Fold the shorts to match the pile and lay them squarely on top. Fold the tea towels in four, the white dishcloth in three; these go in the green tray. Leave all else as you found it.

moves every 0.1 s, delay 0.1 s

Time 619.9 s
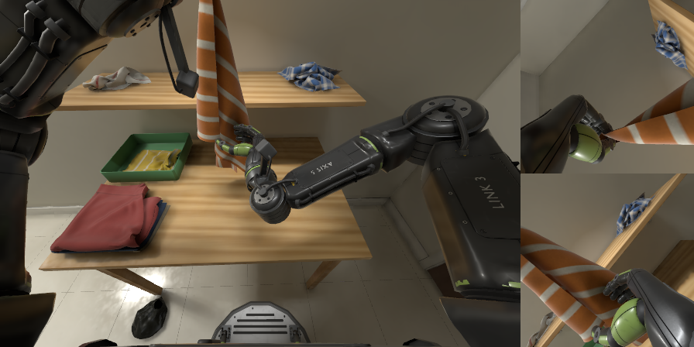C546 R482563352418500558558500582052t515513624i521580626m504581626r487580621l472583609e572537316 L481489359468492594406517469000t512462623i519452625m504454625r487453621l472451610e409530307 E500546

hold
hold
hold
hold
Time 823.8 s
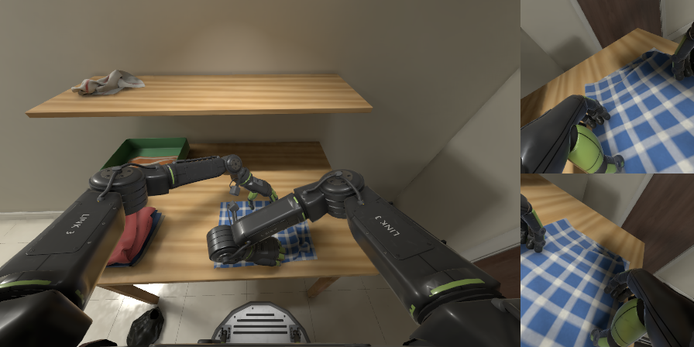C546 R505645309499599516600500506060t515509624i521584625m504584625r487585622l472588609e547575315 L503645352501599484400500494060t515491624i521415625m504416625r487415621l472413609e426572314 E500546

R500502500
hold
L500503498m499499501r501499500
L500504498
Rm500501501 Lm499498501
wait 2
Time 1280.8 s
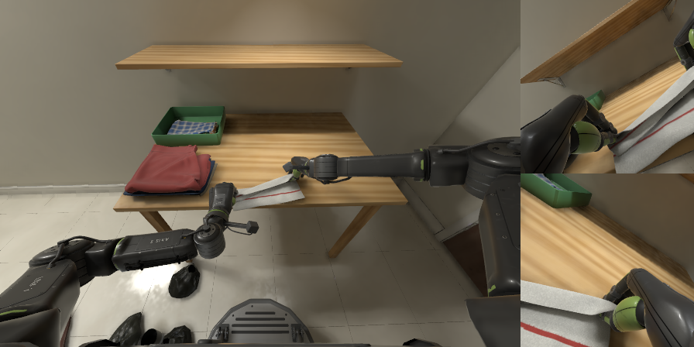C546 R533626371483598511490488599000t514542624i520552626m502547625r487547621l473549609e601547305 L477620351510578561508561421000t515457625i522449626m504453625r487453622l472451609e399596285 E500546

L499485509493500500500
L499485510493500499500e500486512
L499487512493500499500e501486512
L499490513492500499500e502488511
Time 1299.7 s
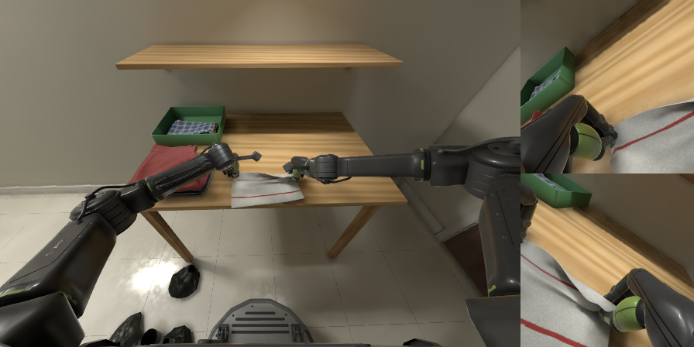C546 R533626371483598511490488599000t514542624i520552626m502547625r487547621l473549609e601547305 L475627380502600504510504401000t513459624i522455624m502453625r488453622l473452610e415583306 E500546

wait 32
L499501498500500500500
L498499498501500500500
L498496497501500499500
L499493497501500499500
L500492498502500499500
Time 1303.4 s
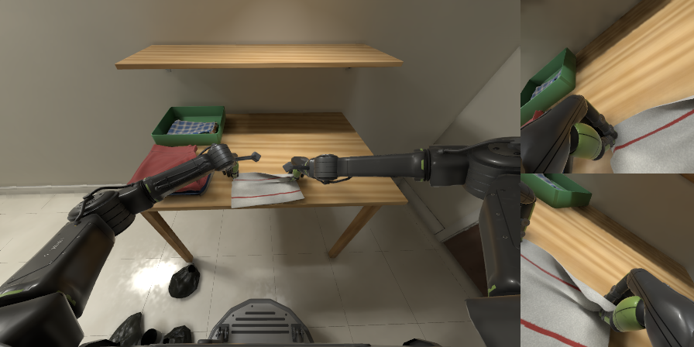C546 R533626371483598511490488599000t514542624i520552626m502547625r487547621l473549609e601547304 L475626379503600505510505401000t513458623i522454624m502453625r488453622l473452610e414583305 E500546

L500491498502500498500t506477489m502506497
L500492497i497512494m502506497
L500494498501500499500
L500496499
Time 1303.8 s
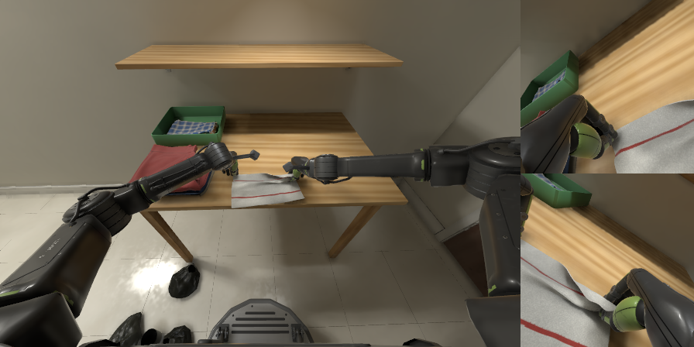C546 R533625371483598511490488599000t514542624i520552626m502547625r487547621l473549609e601547304 L475624378504600507510507401000t513455622i522454624m504454625r488453622l473452610e413582304 E500546

L499498499t503492497i498503499m500499499r500496500l500496500
Li498503498
Lt502494498
Lt502490496i499507497
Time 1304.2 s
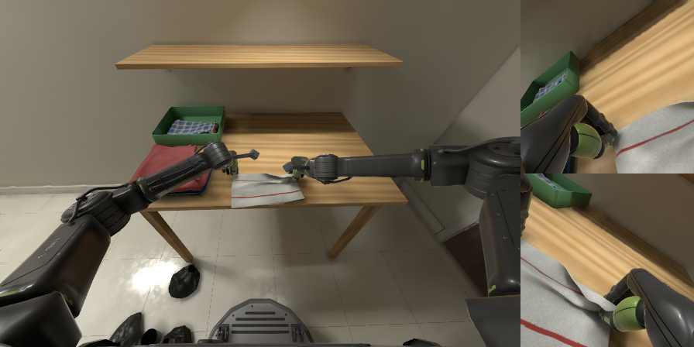C546 R533626371483598511490488599000t514542624i520552626m502547625r487547621l473549609e601547304 L475623378505600508510507401000t514455622i522450625m504452625r488450622l473448610e413582304 E500546

Lt501499499i499503499m500499500
Lt501503500i499501500m500498500
hold
Lt500503500
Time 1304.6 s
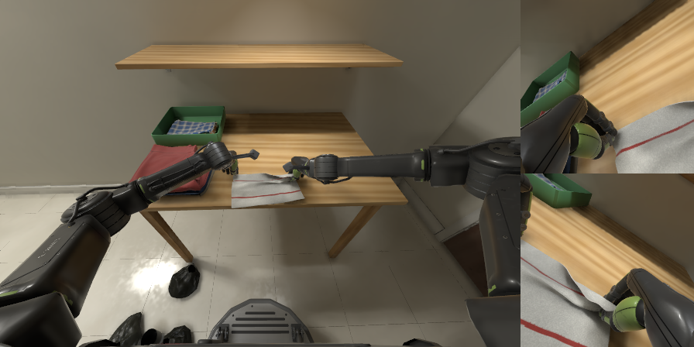C546 R533626371483598511490488599000t514542624i520552626m502547625r487547621l473549609e601547304 L475623378505600508510507401000t514456622i522449626m504451625r488449622l473448610e413582304 E500546

Li500501499
hold
hold
L500499501t501502501i501498501m500498501r500497500l499497500
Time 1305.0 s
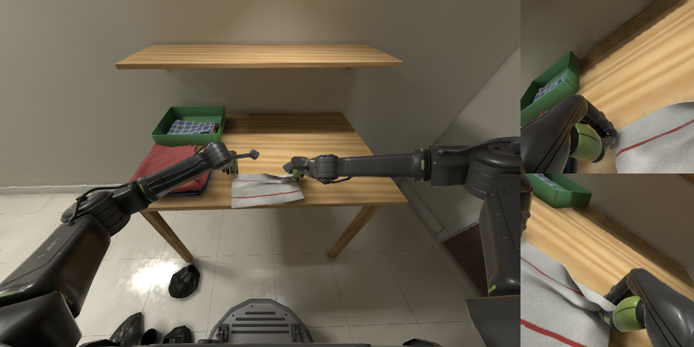C546 R533626371483598511490488599000t514542624i520552626m502547625r487547621l473549609e601547304 L475623378505600508510507401000t513458622i522450625m504450625r488449622l473448610e413582304 E500546

L501499502t501512502i502488503m499488502r499488501l498488501
L501498502t501522502i501478502m498478501r500478501l499483501
L500498502t500523501i500479501m500476501r500482500l500482500
L500499503t500515500i499484499m501485499r501491499
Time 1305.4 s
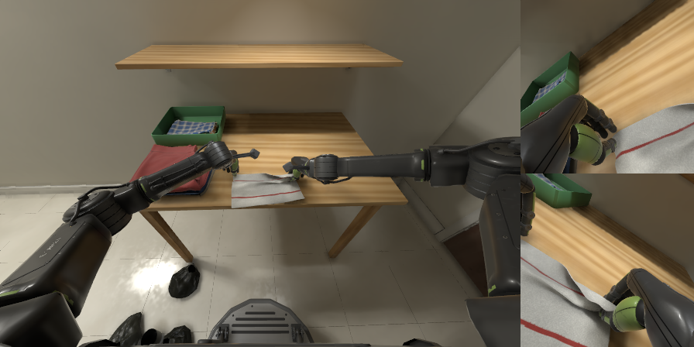C546 R533626371483598511490488599000t514542624i520552626m502547625r487547621l473549609e601547304 L475623380505600508510507401024t514473624i523435628m502434627r487434623l471434611e413582305 E500546

L500499503i498492498r500493499l501492499
L501499502l501494499
L501499502i499499499
Lt501499501r500498500
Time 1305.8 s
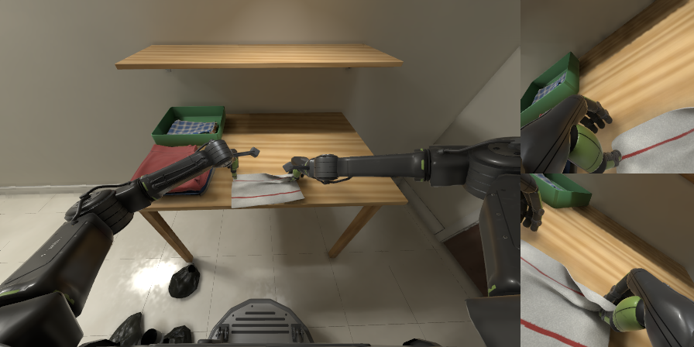C546 R533626371483598511490488599000t514542624i520552626m502547625r487547621l473549609e601547304 L475623381505600507510507401045t514483624i521423626m504424626r487424622l472423609e415582305 E500546

hold
Lt501499500
hold
hold
hold
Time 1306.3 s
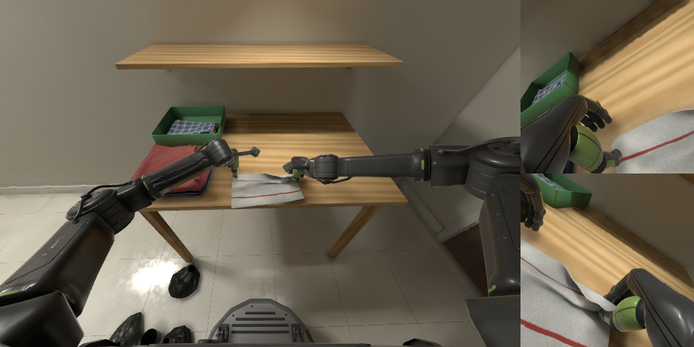C546 R533626371483598511490488599000t514542624i520552626m502547625r487547621l473549609e601547304 L475623381505600508510507401044t515482624i521423626m504424626r487423622l473421609e415582306 E500546

L500500500499501501500
L500502500497501502500
L500503501496501502500
L500503501496501502500
L500503501495501502500
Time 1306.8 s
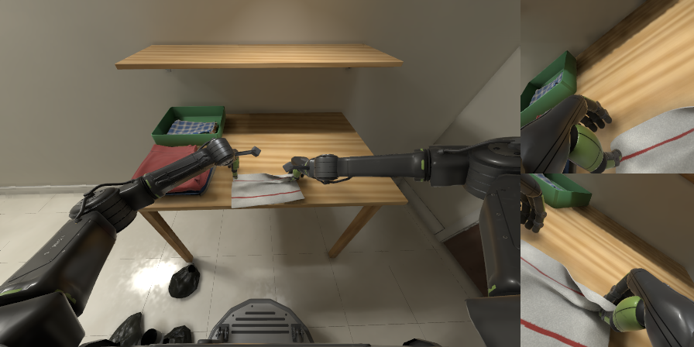C546 R533626371483598511490488599000t514542624i520552626m502547625r487547621l473549609e601547304 L475625382502600503509502400044t515482624i521423626m504424626r487423622l473421609e417581307 E500546

L500503501495501503500
L500502500496501503500
L501502500497501502500
L500501500
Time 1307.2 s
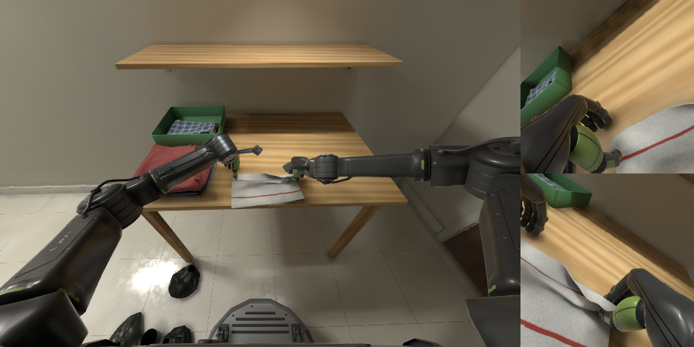C546 R533626371483598511490488599000t514542624i520552626m502547625r487547621l473549609e601547304 L475626382498600496507496400044t515482624i521423626m504424626r487423622l473421609e420580309 E500546

hold
hold
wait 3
L500500500
L500502501501501500500
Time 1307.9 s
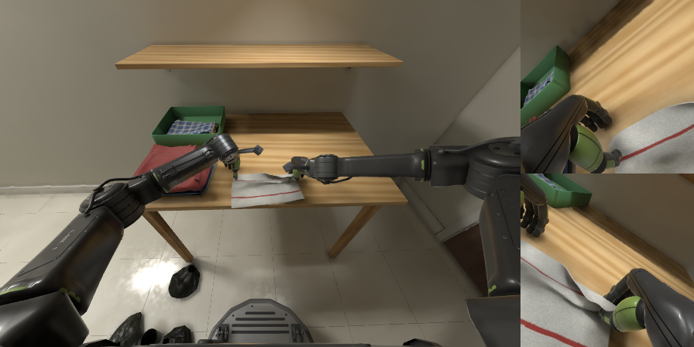C546 R533626371483598511490488599000t514542624i520552626m502547625r487547621l473549609e601547304 L475627382498600495507495400044t515482624i521423626m504424626r487423622l473421609e420580309 E500546

L500503501
L499503499
L499504498
hold
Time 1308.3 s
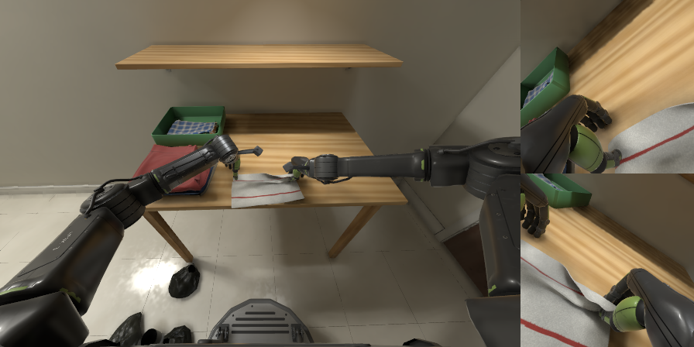C546 R533625371483598511490488599000t514542624i520552626m502547625r487547621l473549609e601547304 L475627383498600497506497400043t515482624i521425625m504424625r487423622l473421609e420581309 E500546

hold
Lm501500500
Li499498500
hold
L499504498
hold
L499504498
Li500497501m500499500
hold
Lt500496500i500503501m500504500r500505500l500505500
Li501504500
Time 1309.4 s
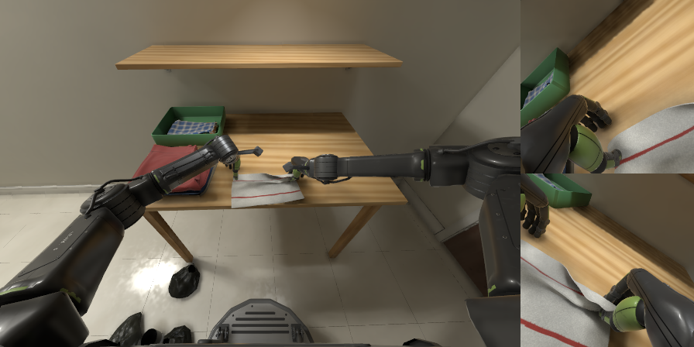C546 R533626371483598511490488599000t514542624i520552626m502547625r487547621l473549609e601547305 L476627383498600497506497400042t515482624i520425625m504424625r487424622l473422609e420581309 E500546

Lt500496500i501505500m500505500r500505500l500505500
Lt500496500i500506500m500505500r500505500l500505500
Li500505500m500505500r500505500l500505500
L500504497t500496500i500506500m500505500r500505500l500505500
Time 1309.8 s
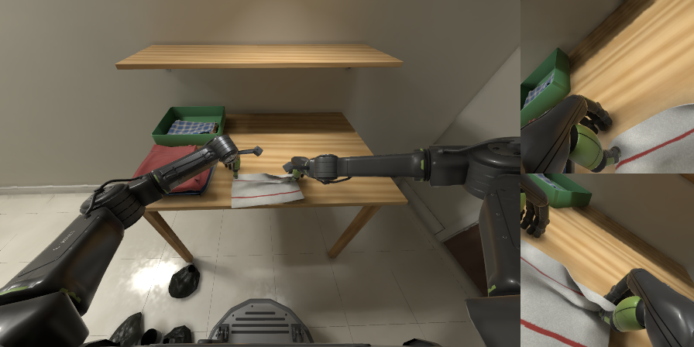C546 R533626371483598511490488599000t514542624i520552626m502547625r487547621l473549609e601547304 L476627384498600497506498400033t515477624i521427626m505431625r487431622l472430609e420581309 E500546

Lt500496500i500507499m499505500r500505500l500505500
Lt500496500m499505500r500505500l500505500
Lt500496500i500507499m500505500r500505500l500505500
L499503496t500496500i500505500m500505500r500505500l500505500
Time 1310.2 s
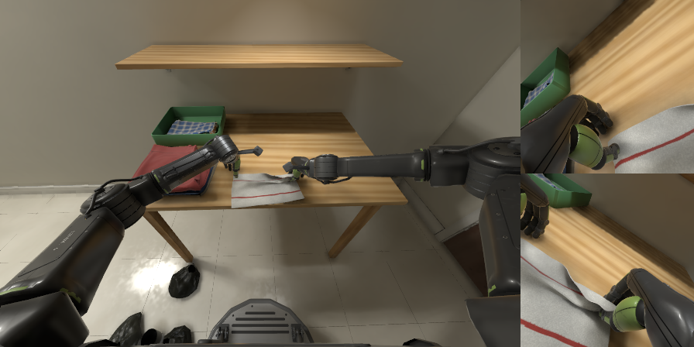C546 R533626371483598511490488599000t514542624i520552626m502547625r487547621l473549609e601547304 L476627384498600497506497400023t515472624i521431625m504437625r487437622l472436609e420581309 E500546

Lt500496500m500505500r500505500l500505500
Lt500496500i500505500m500505500r500505500l500505500
Lt500496500i500506500m500505500r500505500l500505500
Lt500496500i500506500m500505500r500505500l500505500
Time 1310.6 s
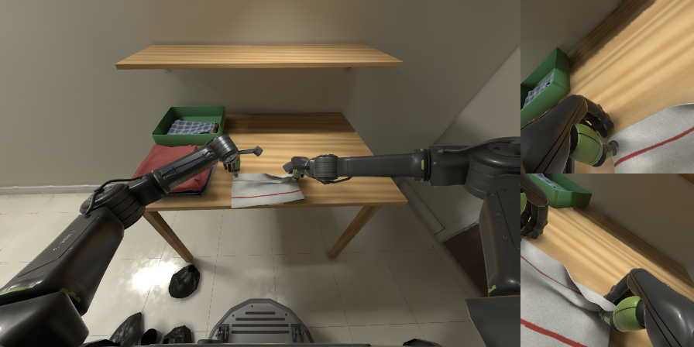C546 R533626371483598511490488599000t514542624i520552626m502547625r487547621l473549609e601547304 L475627383498600497506497400013t515468624i521436626m504444625r487444622l472442609e420581309 E500546

Lt500496500i500506500m500505500r500505500l500505500
Lt500496500i500507499m500505500r500506500l500505500
Lt500495500i500508499m500505500r500506500l500505500
Lt499495500i500507499m500505500l501505500
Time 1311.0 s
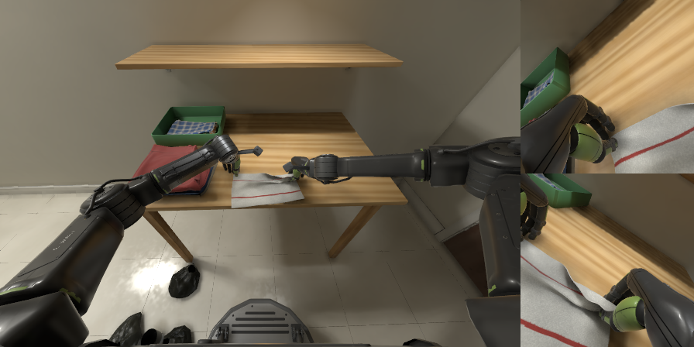C546 R533626371483598511490488599000t514542624i520552626m502547625r487547621l473549609e601547304 L475627383498600497506497400002t516463624i521442626m504450626r487450622l472448609e420581309 E500546

Lt499495500i500506500m500504500
L500504498t500495500i500506500
Lt500494500i500506500
Lt500494500i500506499
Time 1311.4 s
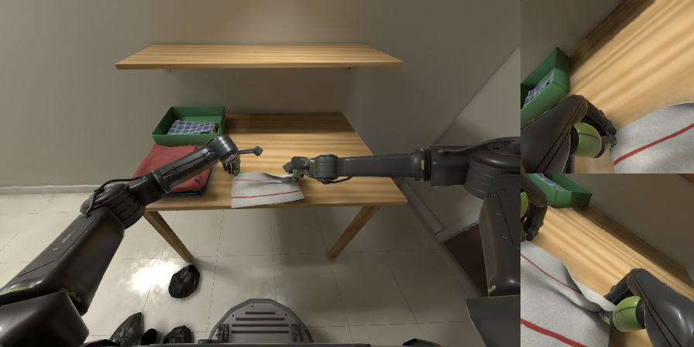C546 R533625371483598511490488599000t514542624i520552626m502547625r487547621l473549609e601547304 L475627384498600497506497400000t515459625i521448626m504453626r487453622l473452609e420581309 E500546

Lt500495499i499503499
Lt502487495i499508497m501504498
Lt503474490i498515494m501507496
Lt504468485i498518492m501509495
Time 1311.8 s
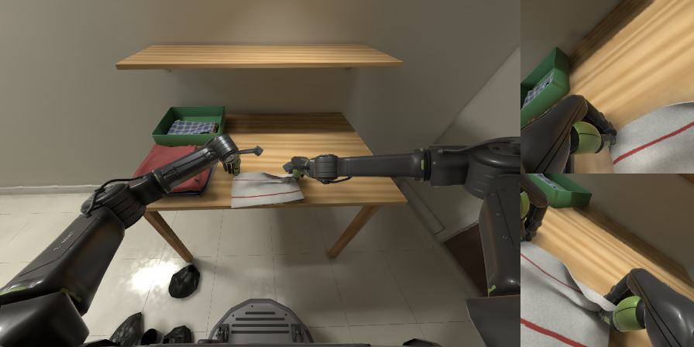C546 R533626371483598511490488599000t514542624i520552626m502547625r487547621l473549609e601547305 L476627383498600496506496400000t514456625i522450626m504454625r487453622l473452609e420581309 E500546

L499503498
Lt505471486
Li497518492
hold
L499504498
Lm502507496
hold
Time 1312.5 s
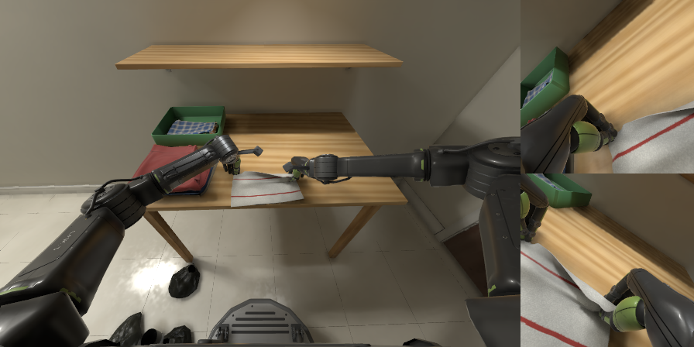C546 R533626371483598511490488599000t514542624i520552626m502547625r487547621l473549609e601547305 L476628384498600496506497400000t513453624i522451625m503454625r487453622l473452609e420581309 E500546

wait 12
L499501497500500500500
L499498497
L499495497501500499500
L500492498
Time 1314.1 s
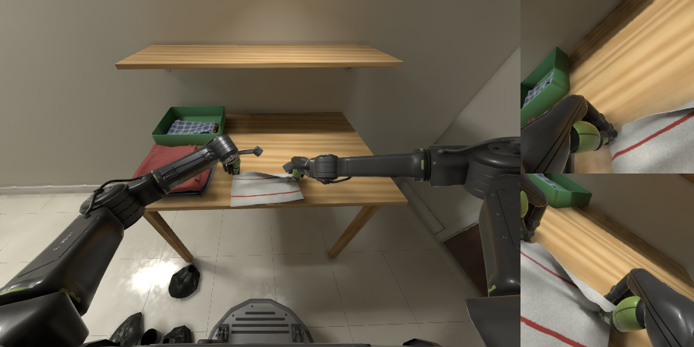C546 R533626371483598510490488599000t514542624i520552626m502547625r487547621l473549609e601547304 L475627383498600497506497400000t513451623i522452625m502454625r487453622l473452609e419581308 E500546

L500491498501500499500
L500491498502500499500
L500492498
L500493498501500499500
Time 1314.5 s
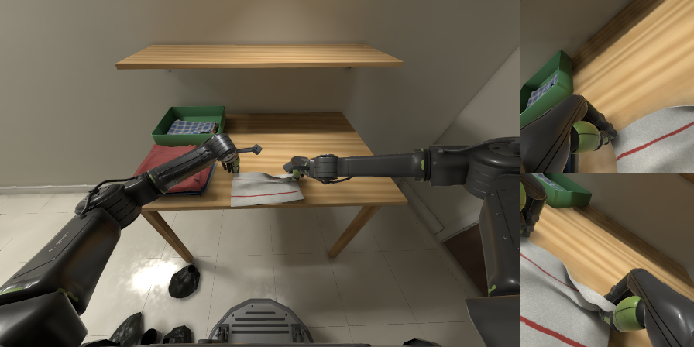C546 R533625371483598511490488599000t514542624i520552626m502547625r487547621l473549609e601547304 L476624382500600499506499400000t513451623i522452625m502454625r487453622l473452609e418580308 E500546

L500495499t502506501i499498500m502496500r500497500l500496500
hold
Lr500497500
Lt502497498i498506498m500500499
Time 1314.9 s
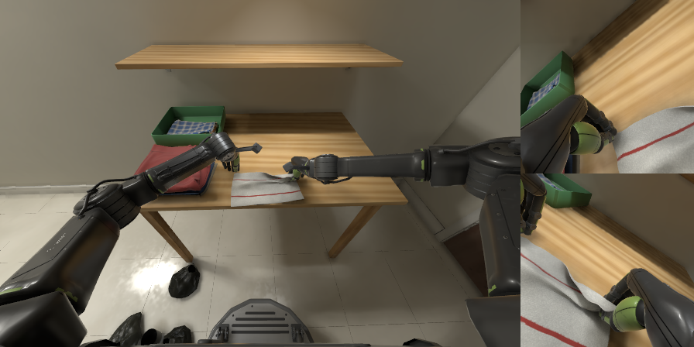C546 R533626371483598511490488599000t514542624i520552626m502547625r487547621l473549609e601547304 L476623382500600500506500400000t514453623i522448626m504451625r487450622l473448609e418580308 E500546

Lt502495498i499506498
Lt501501500i500503499m499499501
Lt501502500
Lt501503500i500502500m499498501
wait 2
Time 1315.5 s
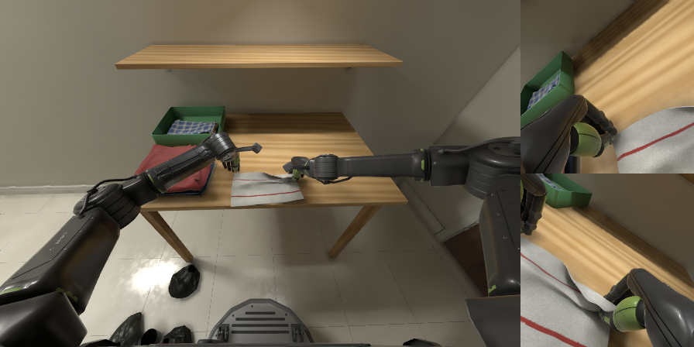C546 R533626371483598511490488599000t514542624i520552626m502547625r487547621l473549609e601547304 L476623382500600500506500400000t514454622i523448626m503451625r487449622l473448609e418580308 E500546

Lt501501500
hold
hold
Lt500501500i500501500
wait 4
Li500499500
Lt501501499
hold
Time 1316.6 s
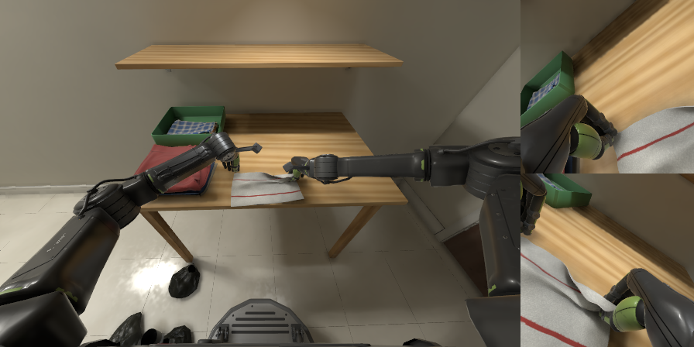C546 R533626371483598511490488599000t514542624i520552626m502547625r487547621l473549609e601547304 L476623382500600500506500400000t513455622i522450626m502449625r487449622l473448609e418580308 E500546

Lt501500499
Li501497501
hold
Lt501499500
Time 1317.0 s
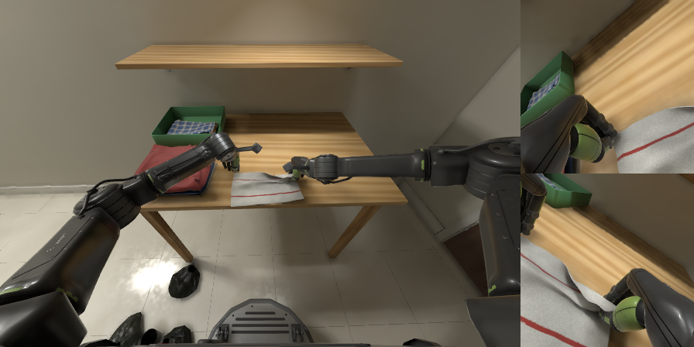C546 R533626371483598511490488599000t514542624i520552626m502547625r487547621l473549609e601547304 L476623382500600500506500400000t512457621i523451625m502449626r487449622l473448609e418580308 E500546

hold
Lm500501500
Lt501499500
Li500499500
Lm501501499
hold
Li501497501m500501499
L502496501499500500500t501503501i501494502m500498500r500496500l499496500
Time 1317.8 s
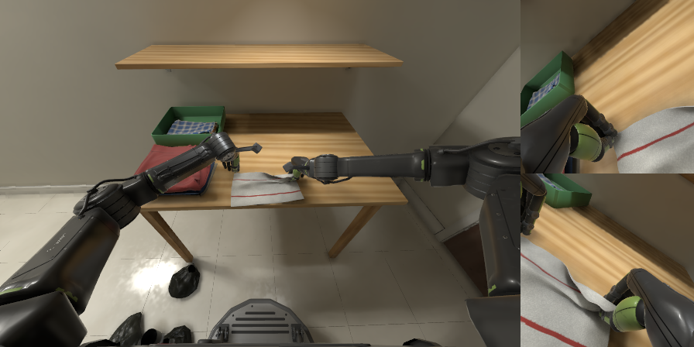C546 R533626371483598511490488599000t514542624i520552626m502547625r487547621l473549609e601547304 L476623382500600500506500400000t512457622i522451625m503449626r487449622l473448609e418580308 E500546

L505493504498501500500t501514502i502485503m500491501r500489501l499491501
L507490505497501500500t501525502i501477502m499480501r500477501l499479500
L508490504497501500500t500523501i501478500m500478501r500482500
L508491503497501500500i499485498m501485499r501490499l501489500
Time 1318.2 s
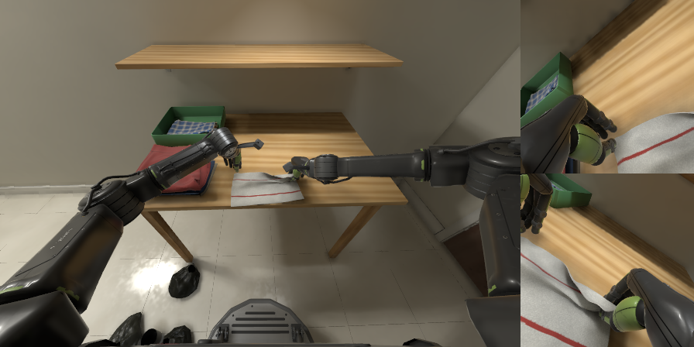C546 R533626371483598511490488599000t514542624i520552626m502547625r487547621l473549609e601547304 L478620384500600496505496400024t514474624i524434629m502436626r487433623l472433610e422578310 E500546

L509492503497501500500t501505500i498493498r500495499l501493499
L510494502497502500500m501498499
L510496501496503501500r500497500
L512497500495503501500i499500499
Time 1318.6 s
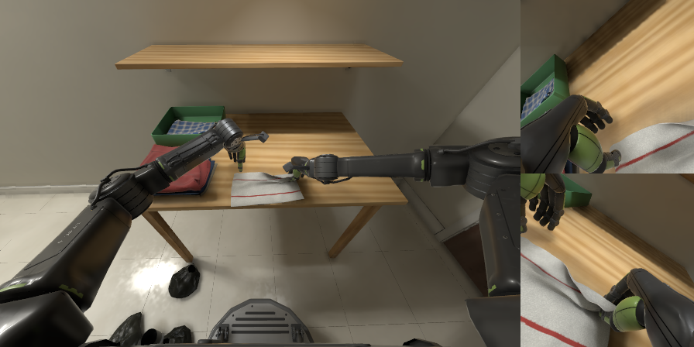C546 R533626371483598511490488599000t514542624i520552626m502547625r487547621l473549609e601547304 L482618385500600491502491400043t514483624i522424626m504425625r487425622l473423609e428575313 E500546

L515497500494504500500i499501499
L517498500493504500500t501499500
L517498500494504501500
L517498499494505501500
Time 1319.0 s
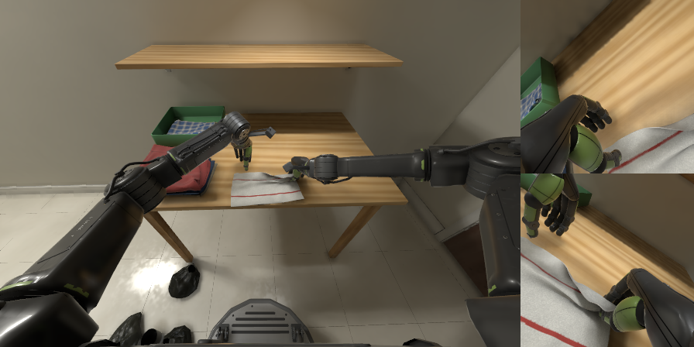C546 R533626371483598511490488599000t514542624i520552626m502547625r487547621l473549609e601547304 L489617385498598481497481402043t515482624i521425625m504425625r488424622l472423609e437572315 E500546

L516498499493505501500
L514498499494504501500
L513500498495503501500
L511504497497502500500
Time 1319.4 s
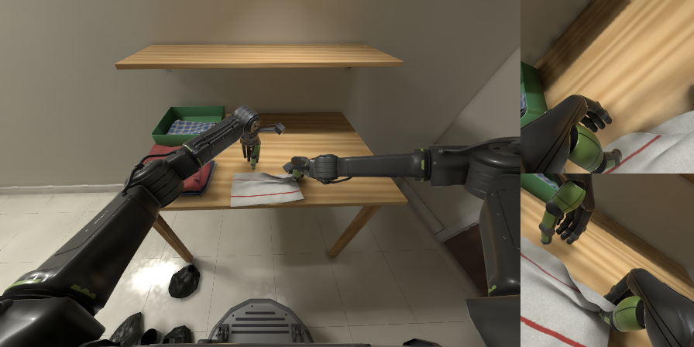C546 R533626371483598511490488599000t514542624i520552626m502547625r487547621l473549609e601547304 L496617385495596471491471405042t515482624i521425625m504425625r488424622l472423609e448569317 E500546

L509509495
L507513494
L506514493
L504511491
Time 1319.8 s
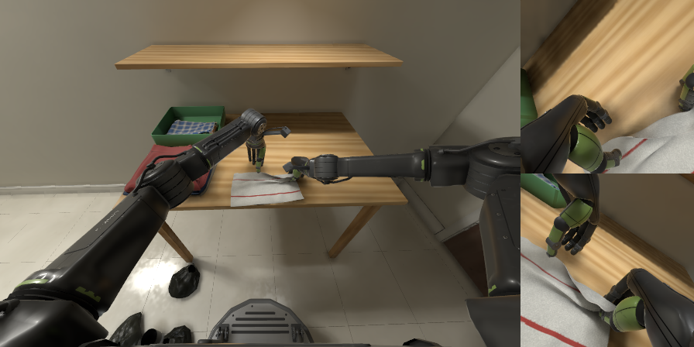C546 R533626371483598511490488599000t514542624i520552626m502547625r487547621l473549609e601547304 L500621383495595469489469406042t515482624i521425625m504425625r488424622l472423609e450571316 E500546

L501506489e494504500
L499503488
L499501487
L499500486
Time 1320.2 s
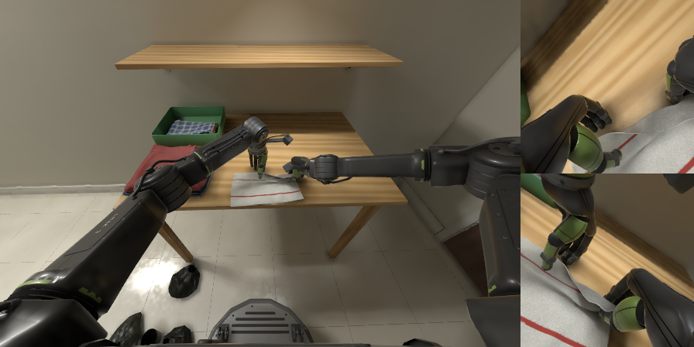C546 R533626371483598511490488599000t514542624i520552626m502547625r487547621l473549609e601547304 L501625379494595470489469405042t515482624i521425625m504425625r488424622l472423609e446574315 E500546

L498499487
L498498487
L498498488
L498498492
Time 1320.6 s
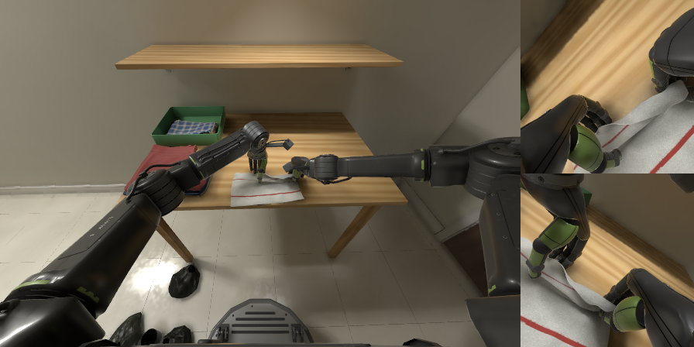C546 R533626371483598511490488599000t514542624i520552626m502547625r487547621l473549609e601547304 L501625373495595470490470405042t515482624i521425625m504425625r488424622l472423609e441576315 E500546

L498499497
hold
hold
hold
hold
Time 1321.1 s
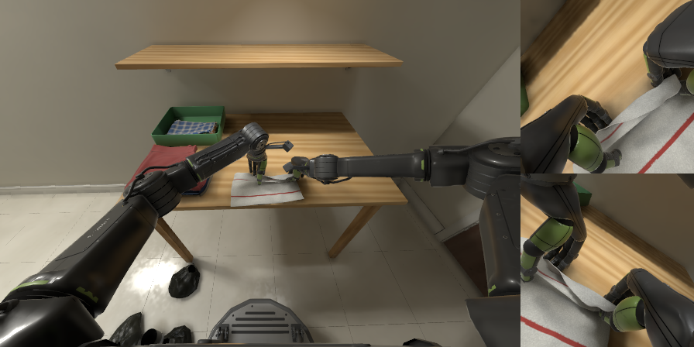C546 R533626371483598511490488599000t514542624i520552626m502547625r487547621l473549609e601547304 L501625372495595470490469405042t515482624i521425625m504425625r488424622l472423609e441576315 E500546

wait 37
Lr500490500l503501501
Lr501488501l503490498
Lr500488500l501489498
Lr499488500l499490498
Lr499488499l497490498
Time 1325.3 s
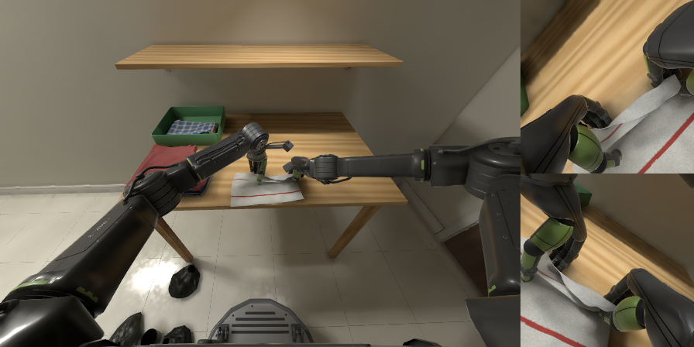C546 R533626371483598511490488599000t514542624i520552626m502547625r487547621l473549609e601547304 L501625372495595470490469405042t515482624i521425625m504425625r488412622l475414607e441576315 E500546

Lr499488499l497490497
Lr499488498l498490497
Lr499488497l498491496
Lr499488497l498491496
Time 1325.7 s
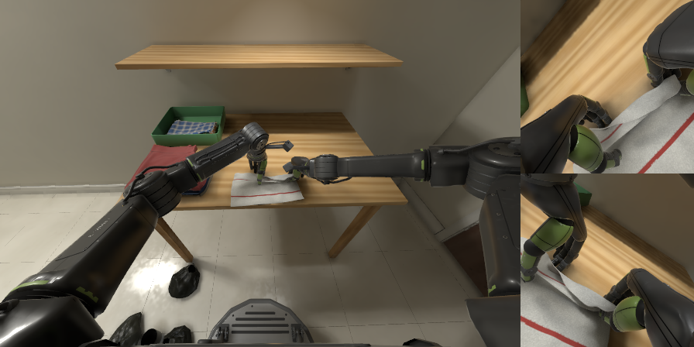C546 R533626371483598511490488599000t514542624i520552626m502547625r487547621l473549609e601547304 L501625372495595470490469405042t515482624i521425625m504425625r487397621l471402604e441576315 E500546

Lr499488496l498491495
Lr500488495l497491495
Lr500489495l498492495
Lr500491496l498494496
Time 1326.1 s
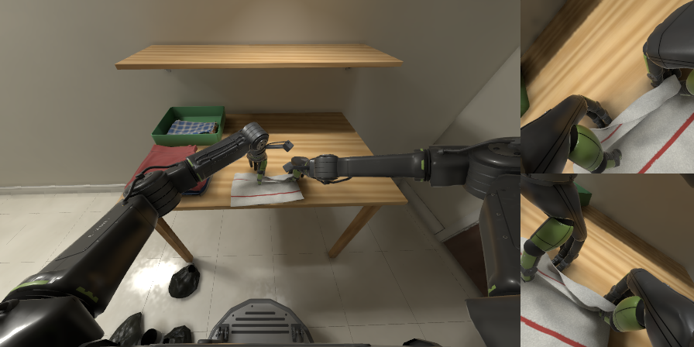C546 R533626371483598511490488599000t514542624i520552626m502547625r487547621l473549609e601547304 L501625372495595470490469405042t515482624i521425625m504425625r486382616l468390598e441576315 E500546

Lr499496498l499497497
Lr499497499
L498499498500500501500l500498499
L495499498l499497497
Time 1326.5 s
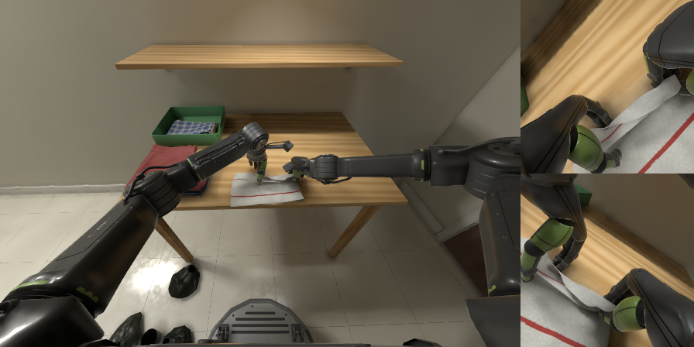C546 R533626371483598511490488599000t514542624i520552626m502547625r487547621l473549609e601547304 L501625372495595470490469405042t515482624i521425625m504425625r485376613l468387596e441576315 E500546

L493498498499501502500r500498500l499497498
L493499498499501502500
L493499499499501502500
L491499499l500501501
